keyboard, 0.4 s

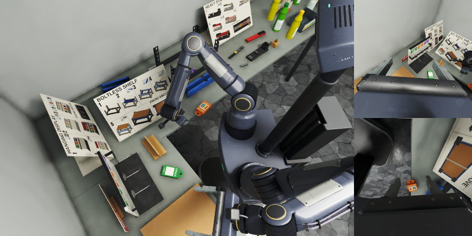R -12 1035 592, 23 90 37, -68 -12 72, 68. L 29 671 76, -84 50 19, 22 0 98, 110. Base. Camera 1149, -3 87 50, 100 3 0

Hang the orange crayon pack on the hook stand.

R> d75 f32 w68 i7 q3 l13
